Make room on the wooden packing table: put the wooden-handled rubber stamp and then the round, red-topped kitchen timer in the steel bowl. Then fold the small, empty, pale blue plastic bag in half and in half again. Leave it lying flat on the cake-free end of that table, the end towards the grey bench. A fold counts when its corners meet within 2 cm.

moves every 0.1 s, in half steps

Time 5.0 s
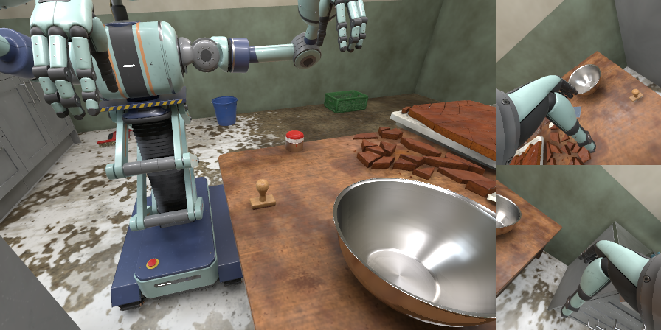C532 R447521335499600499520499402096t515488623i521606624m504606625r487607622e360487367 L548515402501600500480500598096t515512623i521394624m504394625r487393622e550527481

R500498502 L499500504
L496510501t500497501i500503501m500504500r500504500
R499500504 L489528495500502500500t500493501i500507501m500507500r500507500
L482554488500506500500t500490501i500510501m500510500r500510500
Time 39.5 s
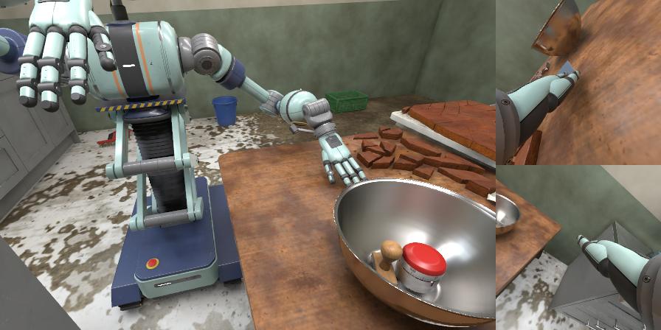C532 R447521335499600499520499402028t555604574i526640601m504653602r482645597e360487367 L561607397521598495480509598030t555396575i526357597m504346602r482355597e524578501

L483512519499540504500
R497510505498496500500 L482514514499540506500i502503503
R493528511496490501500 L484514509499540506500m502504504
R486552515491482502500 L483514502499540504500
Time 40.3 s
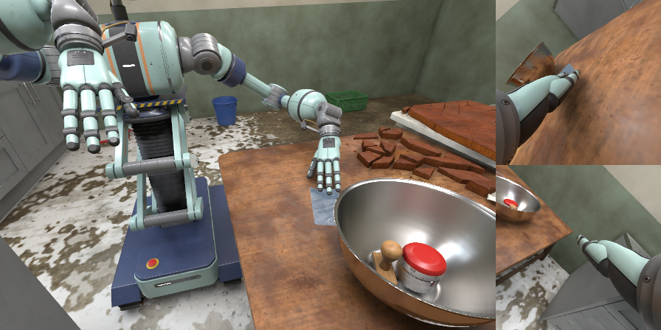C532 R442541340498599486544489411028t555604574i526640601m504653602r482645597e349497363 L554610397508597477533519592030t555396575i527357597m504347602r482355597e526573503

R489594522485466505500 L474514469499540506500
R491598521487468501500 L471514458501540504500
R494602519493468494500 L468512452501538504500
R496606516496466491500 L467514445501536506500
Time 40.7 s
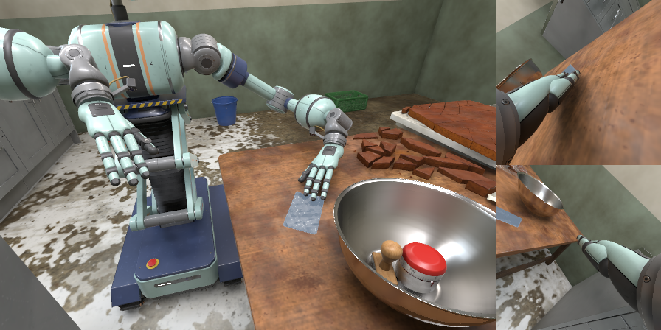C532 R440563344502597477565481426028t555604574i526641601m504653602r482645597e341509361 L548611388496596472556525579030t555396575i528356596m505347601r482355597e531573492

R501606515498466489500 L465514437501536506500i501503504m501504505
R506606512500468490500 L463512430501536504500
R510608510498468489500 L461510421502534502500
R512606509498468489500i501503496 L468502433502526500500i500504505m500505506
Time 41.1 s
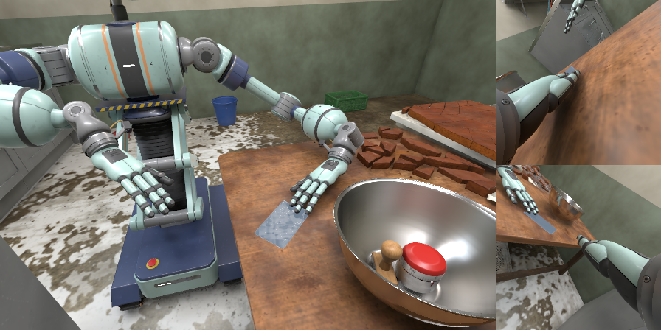C532 R442586346515596478579475445028t555604574i526641601m504653602r482645597e334527361 L540613373483595472572531563030t555396575i528356596m506346601r482355597e534575473

R512608509498468489500 L479490458502516498500
R513606507498468489500 L485482484504504499500i499504504m499505505
R512606509498468489500e497598522 L487476501503490497500i499502502m499503503
R518596510498470489500e504604528 L487480513503478495500i499498498m499499499
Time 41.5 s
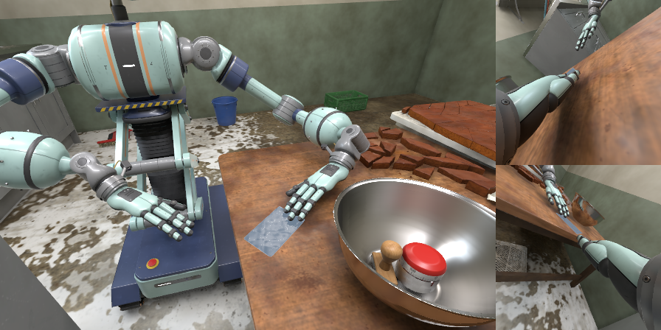C532 R445609348526595482589469466029t555604574i527641601m504653602r482645597e332545364 L537610367482595475574530560025t555396575i527360601m505351607r482355597e535574467

R526588510500474490500e519588525 L482486523504470493500i499497496m499496496
R540566511500480492500e539566517 L480492524503464495500m500496496
R550542514e550556514 L478494526501462494500i500499498
R554524514e555544511 L478494526501464494500
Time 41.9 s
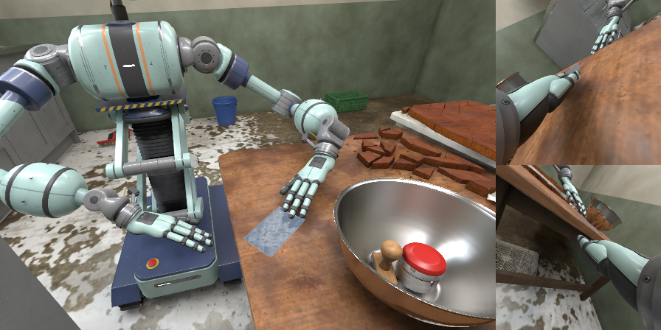C532 R453624350533593487591464479029t555604574i527641601m504653602r482645597e337562369 L533608371494596474558525578029t555396575i527357597m505347603r482355597e535572481

R548512513 L478492524503464495500
R533506510 L481494522503464495500
L481496522503466495500
L484496517501474496500
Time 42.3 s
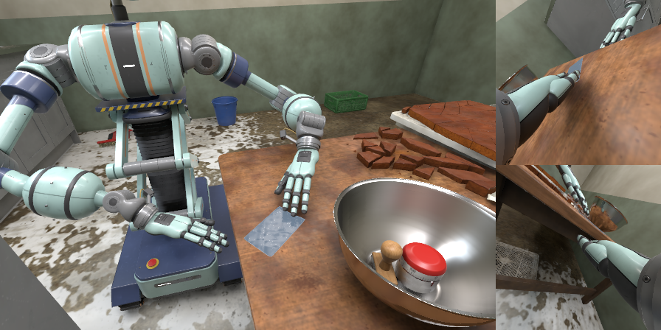C532 R461626352533593486591464479029t555604574i527641600m504653602r482645597e344566370 L529607376504597476537521591029t555396575i527357597m505347602r482355597e533571491

R500498502 L492496508
hold
hold
hold
hold
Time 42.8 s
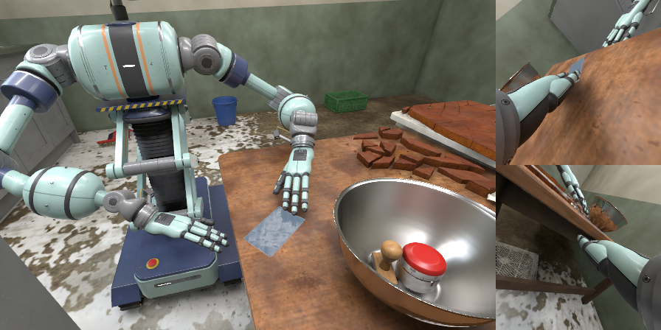C532 R461626351533593486591464479029t555604574i527641600m504653602r482645597e344566370 L528607377506597476532521592029t555396575i527357597m505347602r482355597e532572492

hold
R499498506 L499500504
hold
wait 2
L499508504
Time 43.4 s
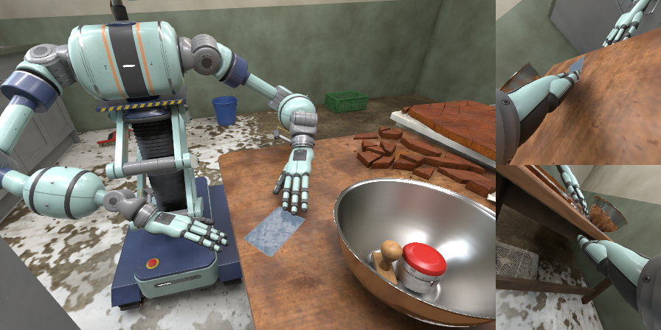C532 R461626352533593486591464479029t555604574i527641600m504653602r482645597e343566370 L528607377506597476532521592029t555396575i527357597m505347602r482355597e532572492

L499518504
L499522504
L500522500500502500500
L499516494500514502500
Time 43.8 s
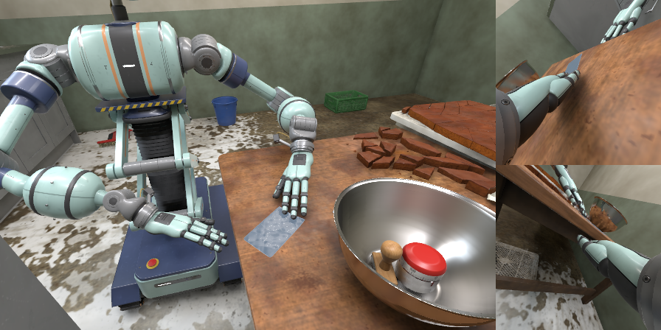C532 R460626352533593486591464479029t555604574i527641600m504653602r482645597e343566370 L528610377506597475532521592031t555396575i527355595m504345600r482355597e531574492

L499512487499528504500m500502502
R500500502 L498510483501534504500i501503504
L498510481501534504500m501504504
L496510481501536504500i501504505
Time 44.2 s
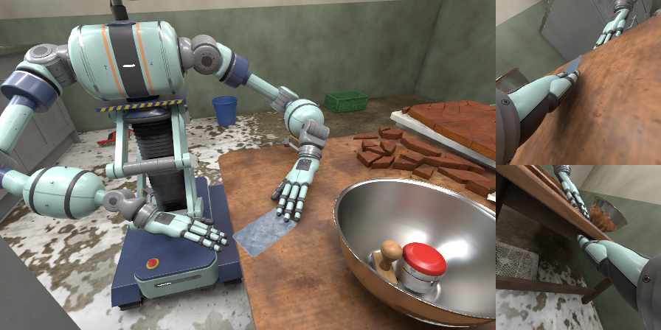C532 R460626352533593486591464479029t555604574i527641600m504653602r482645597e343566370 L528612372497596473550525583032t555396575i526354594m504344599r482355597e534572486

L496510483501536504500m501505505
L496510483501536504500i501505506m501505505
L496510483502536502500m502505506
L496510483502534502500m502505506
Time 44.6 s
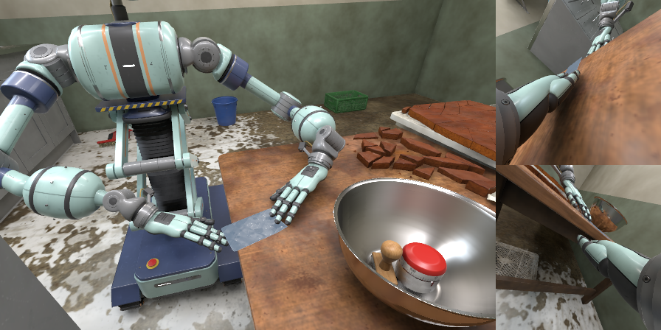C532 R460626352533593486591464479029t555604574i527641600m504653602r482645597e343566370 L527613368486595472568530567031t555396575i526355595m503346600r482355597e534574475

L495508485502530500500i502505506m502505506
L495508493502518498500
Li502505506m502505506
hold
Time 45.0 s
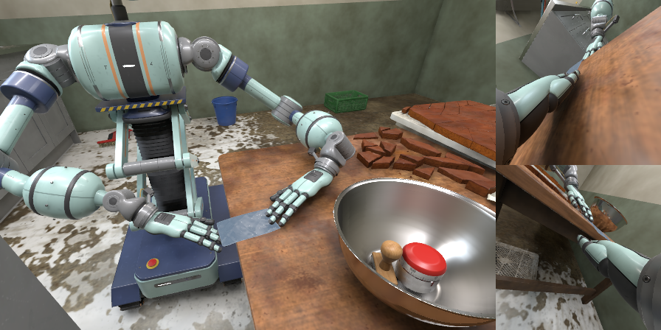C532 R460626352533593486591464479029t555604574i527641600m504653602r482645597e343566370 L526613365480594474576532557030t555396575i527356596m504346601r482355597e534575467

hold
R502488492 Li501506506
R502476484
R504466484 Li501505505
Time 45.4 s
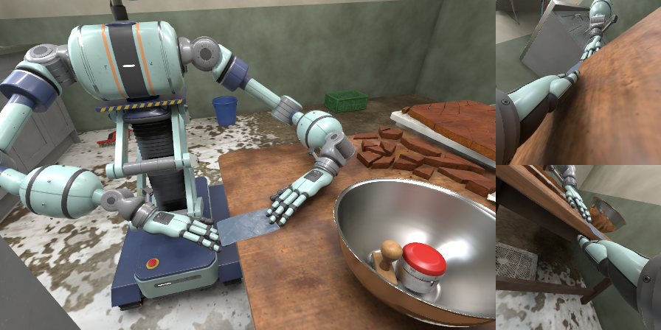C532 R461624350533593486591464479029t555604574i527641600m504653602r482645597e344563369 L526613365480594474576532557030t555396575i527356597m505347602r482355597e534575467

R504462491
R507458497
R510458502 Lm501505505
R511458507
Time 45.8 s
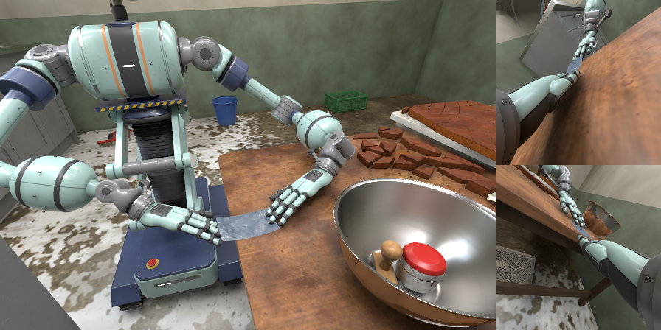C532 R462615348533593486591464478029t555604574i527641600m504653602r482645597e344557366 L526613365480594474576532557030t555396575i527356597m505347602r482355597e534575467

R515456507
R522460509
R530466511
R536476512
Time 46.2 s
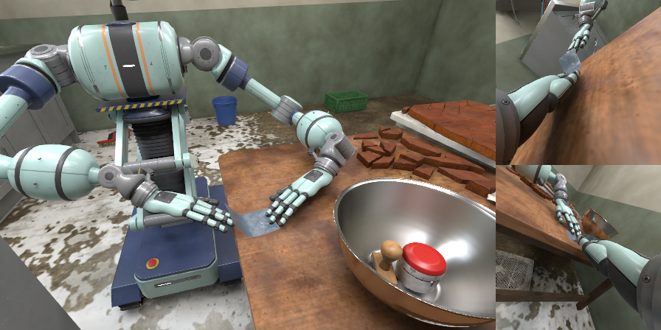C532 R467607350533593486591464478029t555604574i527641600m504653602r482645597e348553364 L526613365480594474576532557030t555396575i527356597m505347602r482355597e534575467

R540486513
R542496514 Lm500504505
R538502513
R534510512
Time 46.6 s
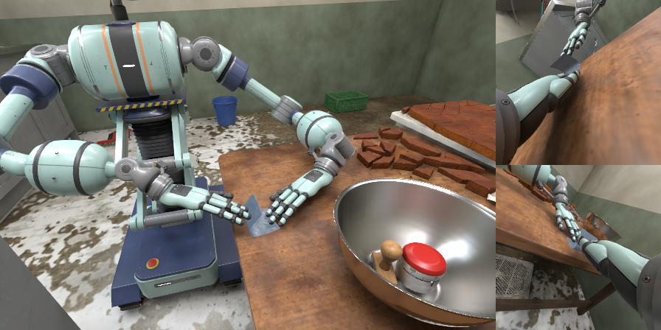C532 R475606352533593486591464478029t555604574i527641600m504653602r482645597e356553364 L526613365480594474576532557030t555396575i527356597m504346602r482355597e534575467

R528516511 Li501505505
R524520510
R519520508
R513520507 Lm501505505
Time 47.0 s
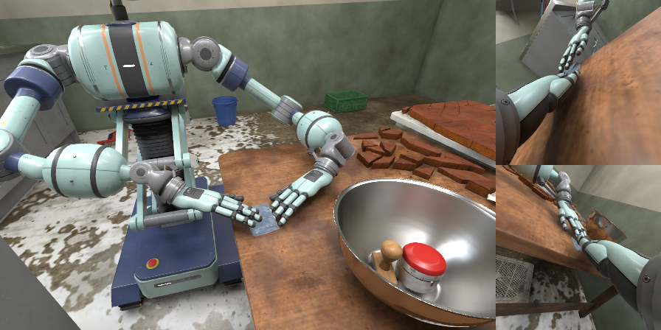C532 R481609353533593486591464478029t555604574i527641600m504653602r482645597e362556365 L526613365480594474576532557030t555396575i527357597m504346602r482355597e534575467

R507520506
R505520503
R503518503
R502512502
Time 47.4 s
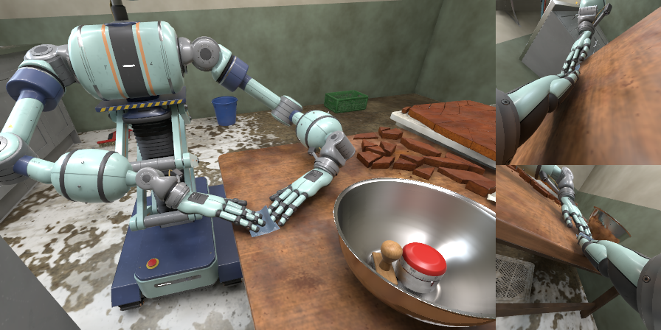C532 R482614354534593486591464479029t555604574i527642599m504653602r482645597e363559367 L526613365480594474576532557030t555396575i527357597m504347602r482355597e534575467

Ri500501499
Ri500500499
Ri500501498
Ri500501497 L499506504
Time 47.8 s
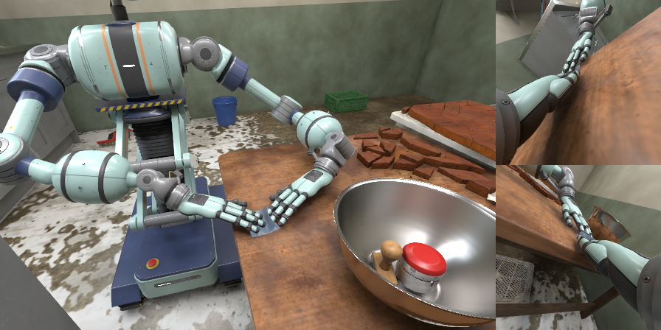C532 R482614354534593486591464479030t555604574i527643598m504653602r482645597e363560367 L526613365480594474576532557030t555396575i527357597m504347602r482355597e534575467

Ri500501497 L501500504m501505506
R499502504i500501497 L503492505
Ri500501497 L515488507
Ri500501496 L526488510m500503503
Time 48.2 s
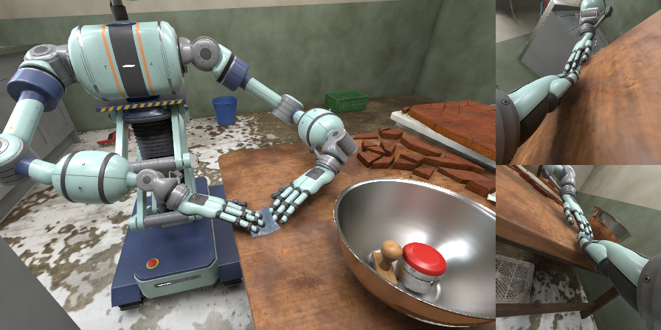C532 R482614354534593486591464479030t555604574i527643597m504654602r482645597e363560367 L528611366481595475576530557026t555396575i528360601m505350606r482355597e535574467

Ri500502494 L538490513i500501501
Ri500503494 L542490512i499497497m499499498
Ri500500501 L542480512500500500500i499496496m499496496
R499496504i500501501 L540468511i499496496m499496495
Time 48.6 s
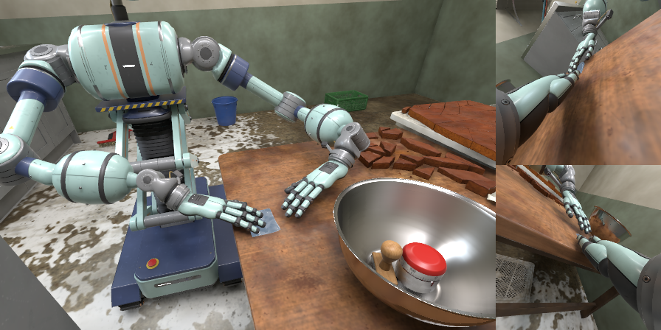C532 R482614354534593486591464478031t555604574i527646593m504654601r482645597e363560367 L537608368481595475577530557028t555396575i527358598m504348604r482355597e536571467

R499486504i500498503m500499501 L533462510m500497497
R500474502i500498503 L523462507
R500466502 L509474506
R495464503 L503490505
